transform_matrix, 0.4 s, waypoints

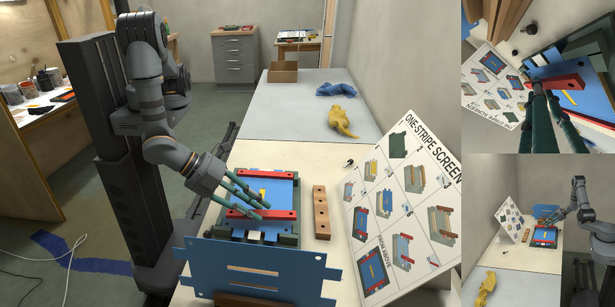R 508 -337 80, 77 7 -64, -63 -6 -77, 30. Base. Camera 583 -860 572, -22 83 -52, 97 22 -7
matrix: 0.095 -0.633 0.768 0.508 -0.995 -0.060 0.074 -0.337 -0.001 -0.772 -0.636 0.080; gripper: 0.030
base: 0.000 0.000 0.000

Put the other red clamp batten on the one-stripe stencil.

matrix: 0.017 -0.636 0.772 0.499 -1.000 -0.010 0.014 -0.359 -0.001 -0.772 -0.636 0.076; gripper: 0.021
base: 0.000 0.001 0.000
